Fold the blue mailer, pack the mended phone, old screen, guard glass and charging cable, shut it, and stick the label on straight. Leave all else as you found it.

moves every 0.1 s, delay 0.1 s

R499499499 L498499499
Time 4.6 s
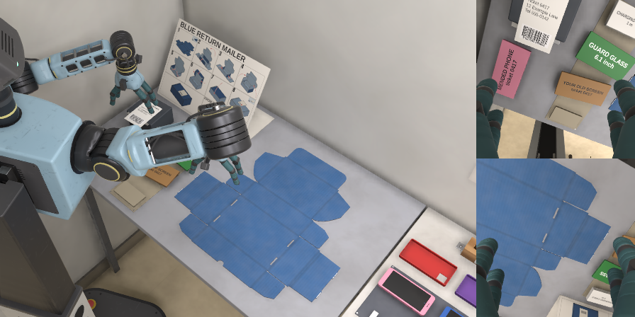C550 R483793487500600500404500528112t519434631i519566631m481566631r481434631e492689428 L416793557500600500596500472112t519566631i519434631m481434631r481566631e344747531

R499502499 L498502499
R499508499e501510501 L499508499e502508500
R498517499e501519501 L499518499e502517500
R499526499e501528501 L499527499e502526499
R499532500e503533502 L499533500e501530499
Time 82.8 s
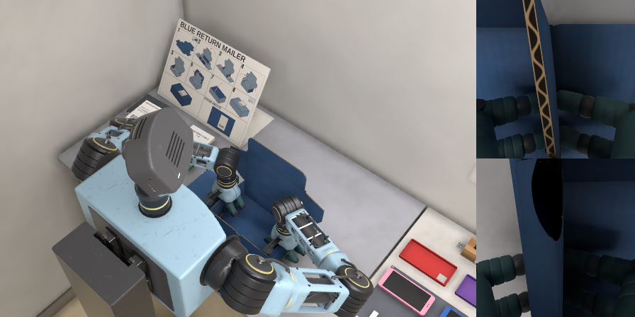C550 R534850454504600497427505568004t519491608i519511607m481511607r481491607e561777388 L489850495497600497427500568000t518506606i519493606m481495606r481507606e417779508

Rr500505497
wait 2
R498515500t500503499i500497499m500497499r500504499
Rt500502499i500498499m500498499r500502499
R498516500t500502500i500499500m500499500r500501500
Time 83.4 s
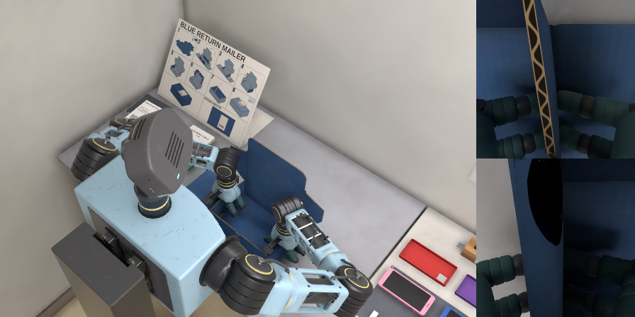C550 R534850454504600497427505568004t519490608i519511607m481511607r481490607e561777388 L489850495497600497427500568000t518506606i519493606m481495606r481507606e417779508

Rt500502500i500500501m500500501
Rt500501500r500501501
Ri500500501m500501501r500500501
Rt500501500i500500501
R498516500
Lt500491494m500516486r500484486
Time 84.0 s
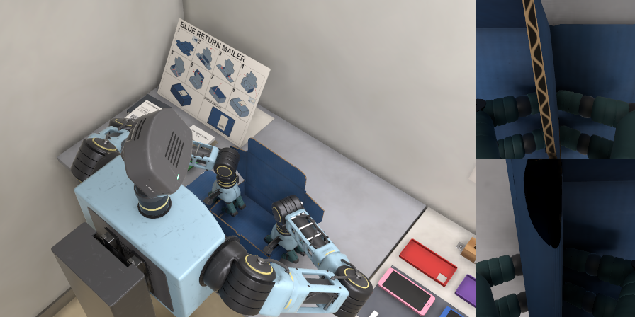C550 R534850454503600497427504568006t519490608i519512608m481512608r481489608e561777388 L489850495497600497427500568000t518506606i519493606m481495606r481507606e417779508

Ri500501500
hold
hold
Rt500502499i500498499m500498499r500502499
Rt500504498i500495497m500496497r500505497
R498517500t500505497i500493496m500494496r500507496
hold
Rm500495497
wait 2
R498512500t500504498i500497498m500497498r500504497
R498507500498500499500t500503499i500498499m500498499r500503498
R498502500499500500500i500499499m500499499r500502499
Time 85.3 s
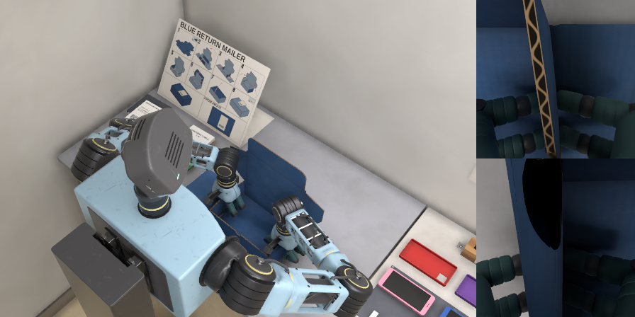C550 R534850454503600497427504568005t519490608i519511608m481511607r481490608e561777388 L489850495497600497427500568000t518506606i519493606m481495606r481507606e417779508

R498498500t500502500i500499500m500499500
R495497497i500499500m500499500r500501500
R493498494t500502499m500499500
R492498494500500500500i500499499m500500499
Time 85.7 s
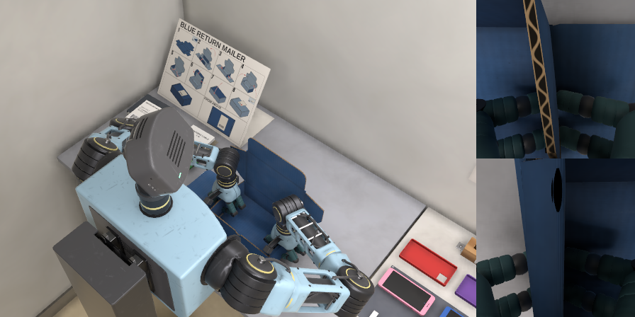C550 R534849454503600497427504568006t519490609i519512609m481512608r481489609e561777387 L489850495497600497427500568000t518506606i519493606m481495606r481507606e416779508

hold
Rt500501499m500500499 Li500514489
Ri500499499
hold
hold
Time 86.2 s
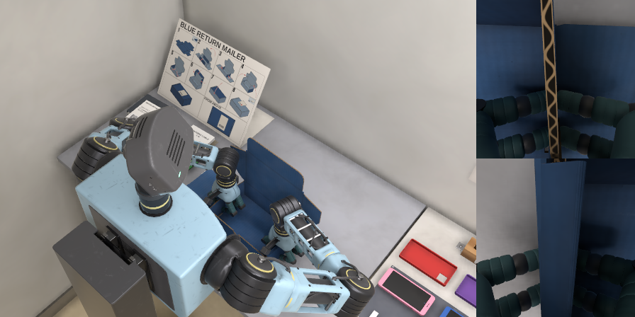C550 R532849453503600497427504568007t519490609i519513609m481513608r481489609e561777386 L489850495497600497427500568000t518506606i519493606m481495606r481507606e416779508

R501501501m500500501 L498505500502500499500
R503501502 L499505500503500497500
R504501504 L499505500504500496500
R505500504 L499505500505499495500
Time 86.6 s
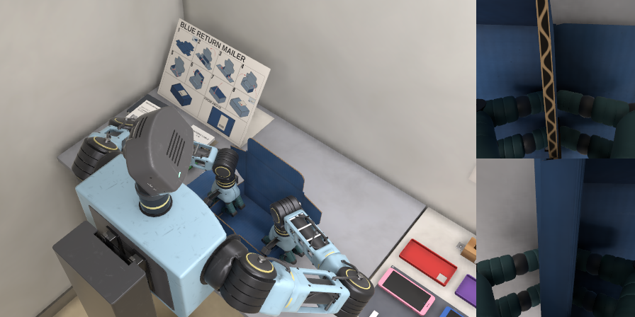C550 R533849453503600497427504568007t519490609i519513609m481513609r481489609e561777387 L489850495500600499427500569000t518506606i519493606m481495606r481507606e416779508

Rr500501499
Rm500499499
Ri500498498
L499504499
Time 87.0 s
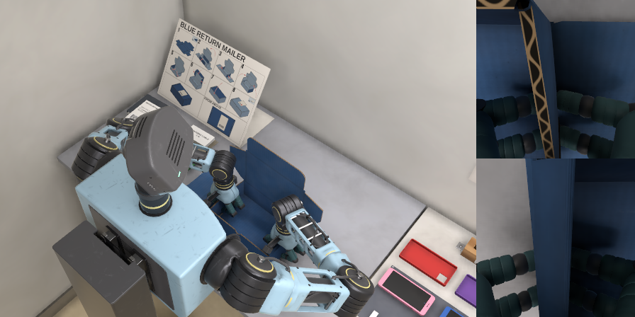C550 R534849454503600497427504568007t519490609i519513609m481513609r481490608e561777387 L489850495502600502427500568000t518506606i519493606m481495606r481507606e414779508

hold
hold
L499503499t500492495m500516485r500484485
L499502499
hold
R500500500 L499501499500500500500
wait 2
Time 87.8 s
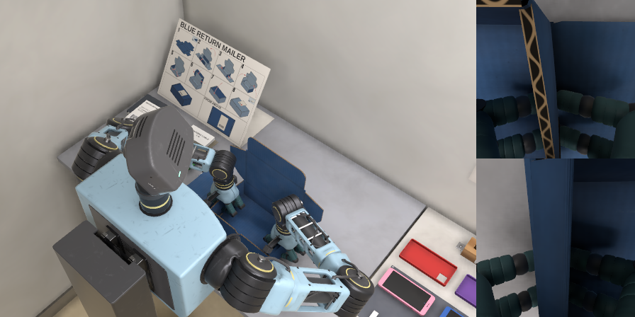C550 R534849454503600497427504568007t519490609i519513609m481513609r481490608e561777387 L489850495502600502427500568000t518506607i519493606m481495606r481507606e414779508

hold
Rt500501500i500497498m500498499r500501499 Lt500492496i500513491m500515486r500485487
R499498499t500502499i500495496m500495497r500503497 L499502499500500500500t500494497i500510494m500513489r500487489
Rt500503498i500493495m500494496r500505496 Lt500496498i500508495m500511491r500489491
Lt500497499i500507496m500510492r500490492
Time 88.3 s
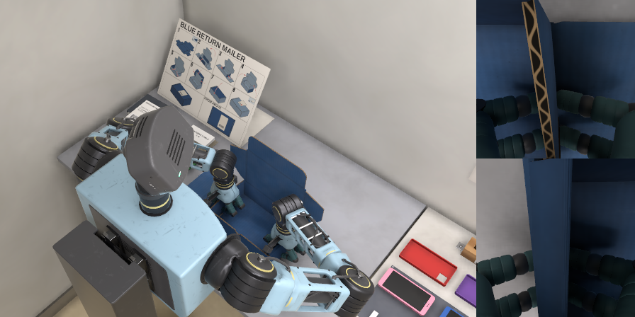C550 R534849454503600497427504568005t519490609i519512608m481512608r481490608e561777387 L489850495501600501426500568000t518506607i519493607m481494606r481507606e415779508

R500501500t500503498i500494496 L499502499500501500500i500506497m500509493r500491493
R500503500 Lt500497500i500505498m500509494r500491494
R500506499499500499500r500504498 Lt500498499m500508494r500492494
R500508499 Lt500498499
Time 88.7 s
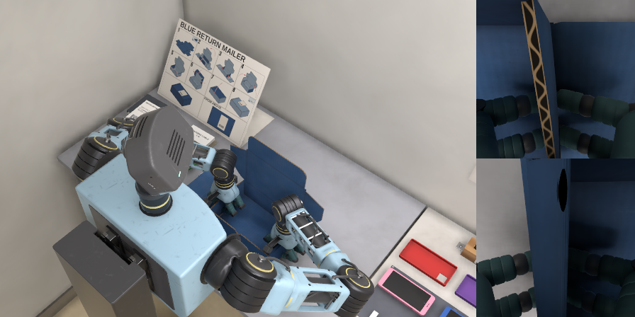C550 R534850454503600497427504568005t519491609i519512608m481512608r481491608e561777387 L489850495501600501427501568000t518506608i519492608m481494607r481507606e415779508

R500510499 Li500505497m500508494r500492494
R500513499499500499500 Lm500508495r500492495
R500514499498500499500t500503498i500496498m500496498 Li500504498
R500515499 Lm500507495r500493495
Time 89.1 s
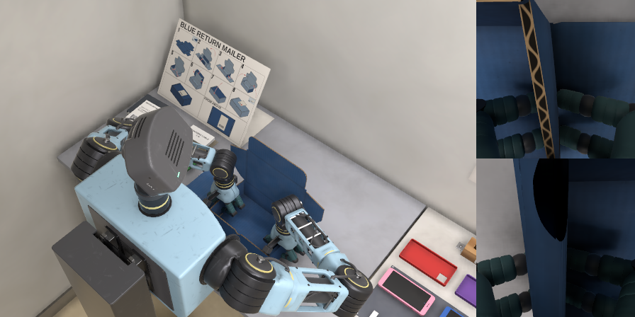C550 R534850454504600497427505568004t519491608i519511607m481512607r481491607e560777388 L489850495501600501427501568000t518507608i519492608m481494607r481508607e415779508

R500515499
hold
hold
Lt500498500
hold
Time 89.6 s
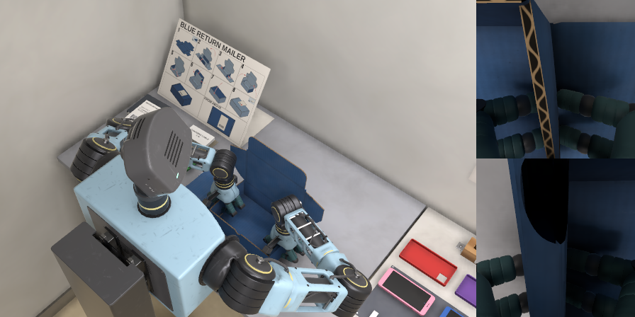C550 R534850454504600497427505568004t519491607i519511608m481512607r481491606e560777388 L489850495501600501427501568000t518507609i519492608m481494607r481508607e415779508

L499503500
R500512499t500506497i500491494m500492494r500508495 L500502500500500501500t500499500i500502499m500504498r500496498
R500507499t500509493i500486488m500486489r500513490 L502500500499500501500t500500499i500500499m500500499r500500499
R500503499t500510492i500484487m500485487r500514488 L504499499t500502500i500498500m500498500r500502500
R500500499r500514489 L503499500499500501500t500504500i500496500m500496500r500504500
R500499499m500485488 Lt500512500i500489500m500489501r500511501
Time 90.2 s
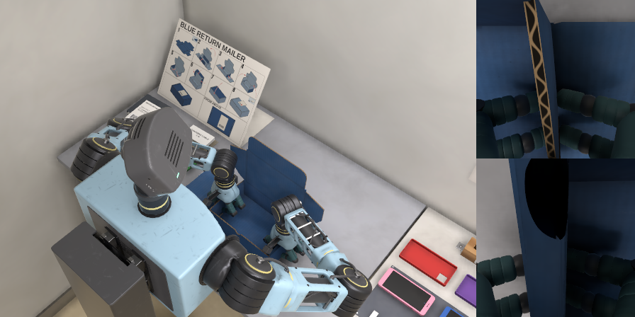C550 R534850454504600496427506568003t519492607i519511607m481511607r481492606e560777388 L490850495500600500427500568001t518508609i519491608m481492607r481509607e416779508

L501499500t500518500i500484501m500481501r500519502
Lt500514501i500487501m500485502r500513502
Lm500491501
L499498498t500501501
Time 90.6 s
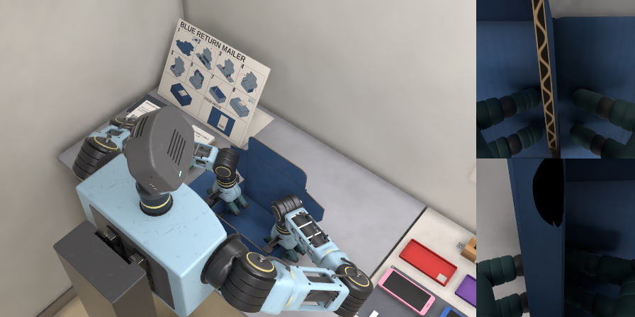C550 R534850454504600496427506568003t519492607i519511608m481511607r481492606e561777388 L490849495500600500427500568032t518525609i519477609m481477609r481524609e416779508

L499496499
L499485499
L500469500
R500500498 L499455501500500499500
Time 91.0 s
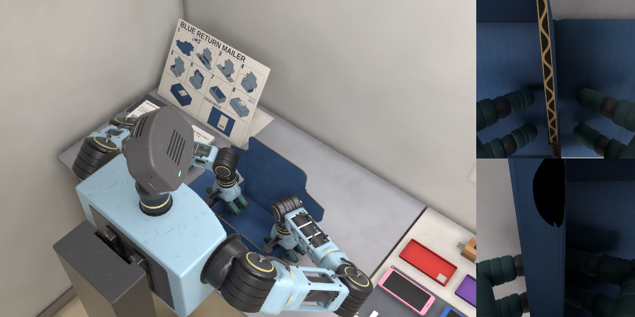C550 R534850454504600496427506568003t519492607i519511608m481511607r481492606e560777388 L490847495500600500427500568034t518525610i519475609m481475609r481525609e416778509

R502500497 L496448503499500498500
R506500493 L489456510496499496500
R512500487 L480471521493498493500
R516500483 L472493532491496491500
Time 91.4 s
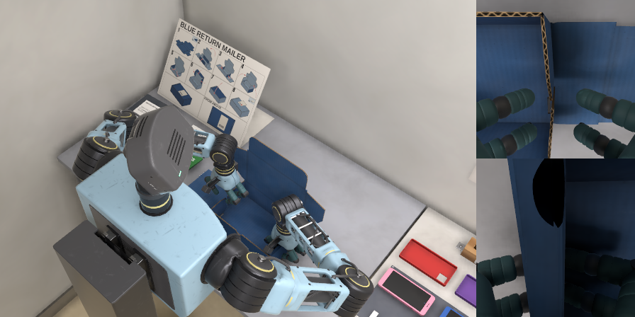C550 R535850453504600496427506568003t519492607i519511608m481511607r481492606e561777386 L489832497503600498427504568034t518525610i519475609m481475609r481525609e410773512

R517501482 L468514541491495491500
R514504485 L469528544492493491500
R509508491 L471536544494493492500
R505509495 L477538535496494494500
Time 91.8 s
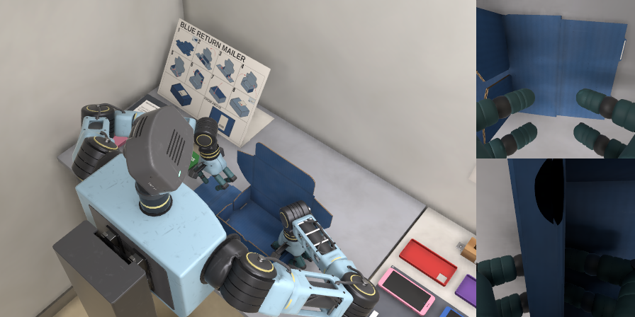C550 R540850448504600496427506568003t519492607i519511608m481511607r481492606e563775381 L479836509513598488424518563034t518525610i519475609m481475609r481525609e396769510

L486537522
R503509497 L495533509
L500526502
L502517499
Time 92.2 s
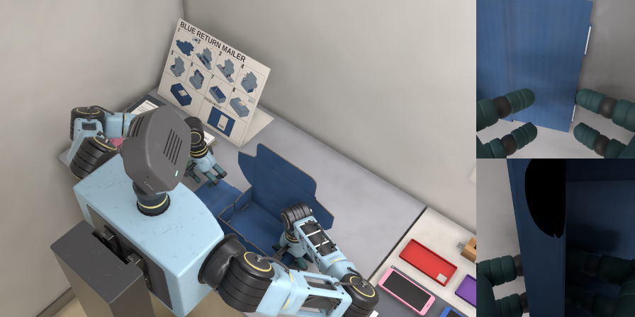C550 R540850448504600496427506568003t519492607i519511607m481511607r481492606e563775381 L474848516518597486422523559034t518525610i519475609m481475609r481525609e394771509

L501509499
hold
Lt500501500
Lr500501501
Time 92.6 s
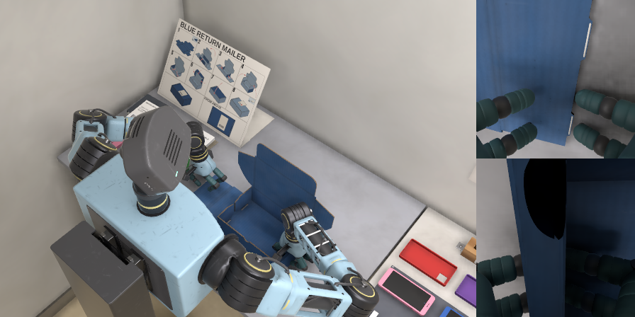C550 R540850448504600496427506568003t519492607i519511607m481511607r481492606e563775381 L474850517518597487422522559033t518524609i519475609m481475609r481524609e395772508

Lt500502501
L502501498
L504501496t500503501
L507500494t500503502r500501502
L507497493
L506492494r500501502
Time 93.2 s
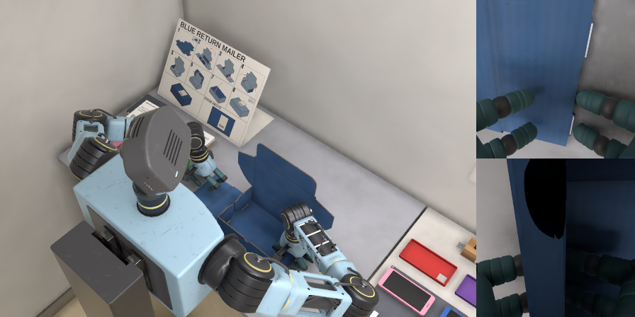C550 R540850448504600496427506568003t519492607i519511607m481511607r481492606e563775381 L475850516518597487422522559034t518525609i519475609m481475609r481525609e395772508

L505485495499500499500r500501501
L505478495
L507475493499500499500t500498499i500503499m500503499r500498499
L510474491499500499500t500495498i500506498m500506498r500493497
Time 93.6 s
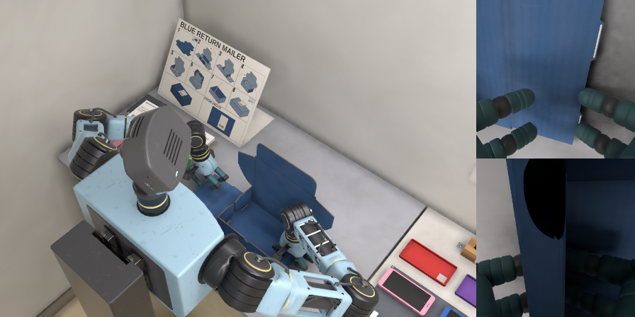C550 R540850448505600496427506568003t519492607i519511607m481511607r481492606e563775381 L476846515519597486422523559036t518527611i519475609m481475609r481527611e394771509

L513475488t500494497i500507497m500507497r500492496
L515477486498500499500t500496498i500503499m500503499r500494498
L517479484498500499500r500496499e506497504
L517483484498501498500e507498504
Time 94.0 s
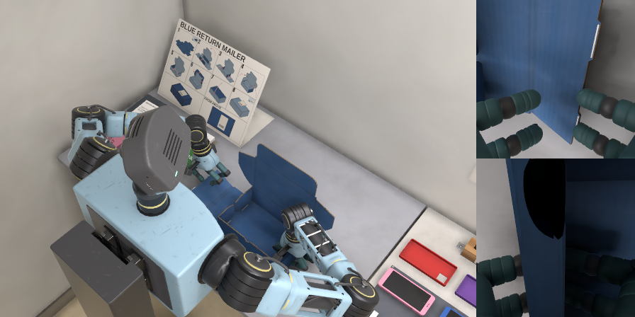C550 R541850448504600496427506568003t519492607i519511607m481511607r481492606e563775380 L479838512519597486423524558028t518525610i519481607m481481607r481524609e395769510

L508492492
L498501501t500502500i500495502m500494502r500500501
L488513511499500500500r500501501
L482521515r500501501
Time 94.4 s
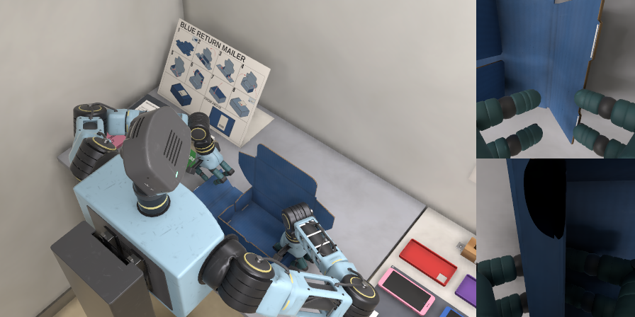C550 R541850448504600496427506568003t519492607i519511607m481511607r481492606e563775380 L481835511521597484423526559029t518524609i519478608m481478608r481524609e395768510

L479527515500502500500m500498501
L478531510500504500500
L481531500501507500500
L484528492501509500500i500499500
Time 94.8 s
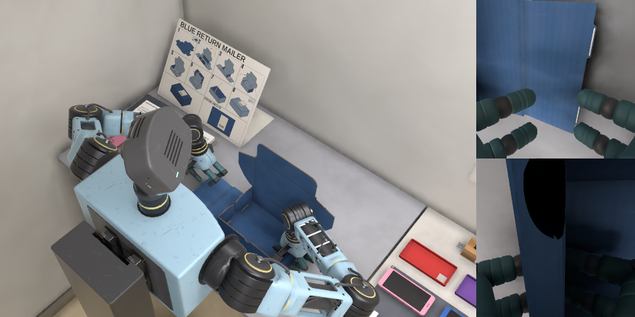C550 R541850448504600496427506568003t519492607i519511607m481511607r481492606e563775380 L474844515521596483425527560033t518525609i519476609m481475609r481525610e391769509

L490519491501508500500
hold
L499503497
L500500498500500501500
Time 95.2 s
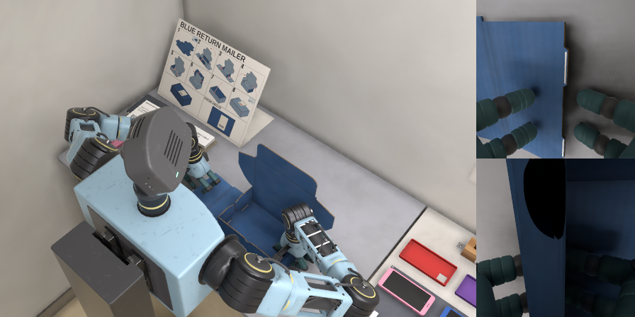C550 R541850448504600496427506568003t519492607i519511607m481511607r481492606e563775381 L470850513520596482430526566034t518525609i519475609m481475609r481525610e390770508

L501500499
hold
hold
L508499493499500499500
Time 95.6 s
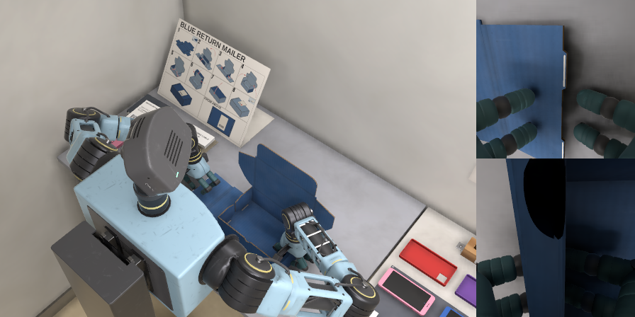C550 R541850448504600496427506568003t519492607i519511607m481511607r481492606e563775381 L470850513519597482430526566034t518525609i519475609m481475609r481525610e390770508

L515497486498500498500
L521491481495500495500
L522485480493500493500
L520476482492500492500
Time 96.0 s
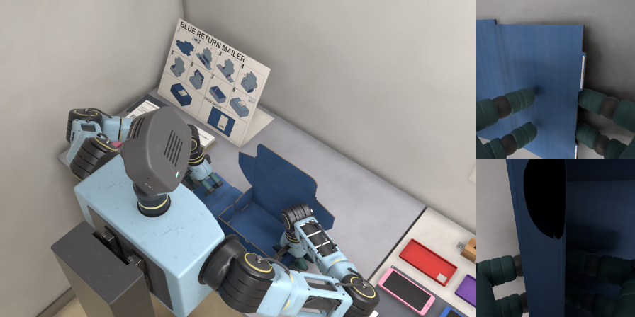C550 R541850448504600496427506568003t519492607i519511607m481511607r481492606e563775381 L474848509522595479430530565034t518525609i519475609m481475609r481525610e392771508

L517469484493500493500
L516464485494500494500
L516463485495500495500
L518463484496500495500
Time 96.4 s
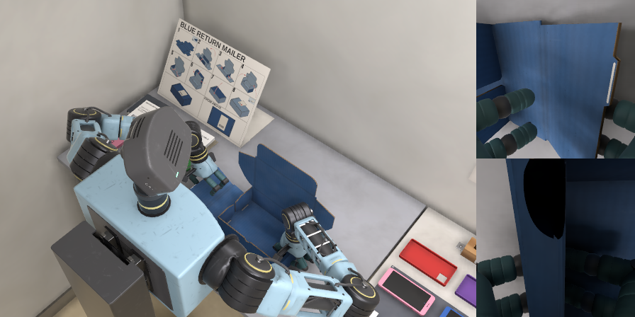C550 R541850448504600496427506568003t519492607i519511607m481511607r481492606e563775380 L480839504529592473433540563034t518525609i519475609m481475609r481526610e391769509

L519465482496500496500
L521468480495500495500r500499499
L523471478494500495500
L526474477493500493500e510501503
